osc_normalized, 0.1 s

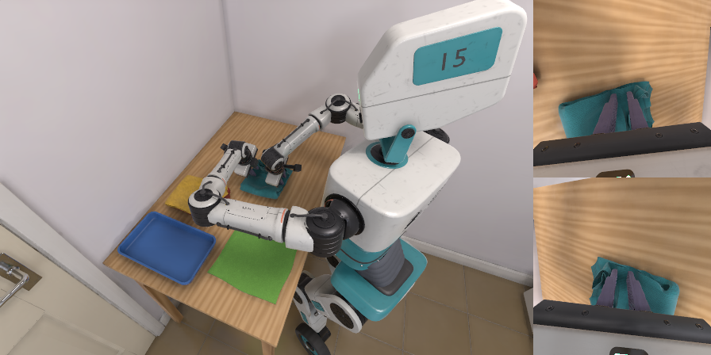R 438 5 811, 22 -41 -88, -40 78 -47, 21. L 557 63 810, 22 -42 -88, 41 -78 48, 22. Base. Camera -119 544 1662, 52 -43 -74, -64 -77 -1

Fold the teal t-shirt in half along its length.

[0.007, -0.005, 0.001, 0.000, 0.000, 0.000, 0.58, 0.002, -0.009, 0.000, 0.000, 0.000, 0.000, 0.57, 0.000, 0.000, 0.000]
